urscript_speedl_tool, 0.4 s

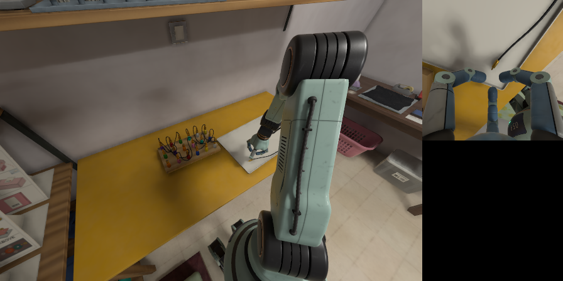R 233 640 460, -9 100 2, 45 6 -89, 26, tips 0 -21 133, 18 11 133, -18 11 133. Base. Head -34 49. Camera 713, 0 75 66, 100 0 0

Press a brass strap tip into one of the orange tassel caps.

speedl(in_tool([0.017, 0.012, 0.100, -0.11, -0.11, 0.07]), a=5)
rq_move(208)
set_thumb([0.000, 0.000, 0.000])
set_index([0.000, 0.000, 0.000])
set_middle([0.000, 0.000, 0.000])
set_base([0.000, 0.000, 0.000])
set_head([0.00, 0.00])
